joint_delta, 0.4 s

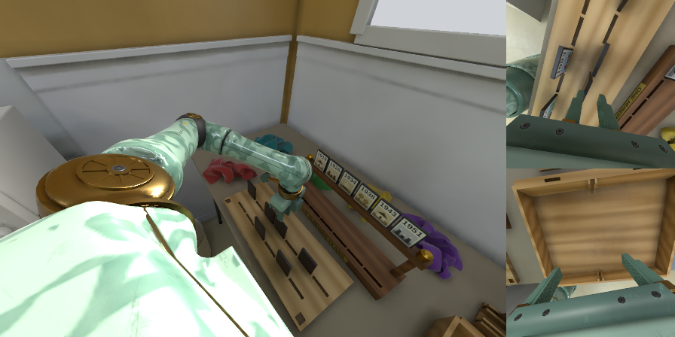R joints 101 80 -107 127 -126 95 18, 352 -355 981, 1 0 -100, 1 -100 0, 110. L joints 69 58 -87 115 97 -94 1, 392 266 882, -1 0 -100, 100 7 -1, 26. Torso joints 365. Base. Camera 107 66 1407, 45 58 -68, 79 -61 0

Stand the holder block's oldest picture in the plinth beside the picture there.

L489504500519491502412500 B500500500
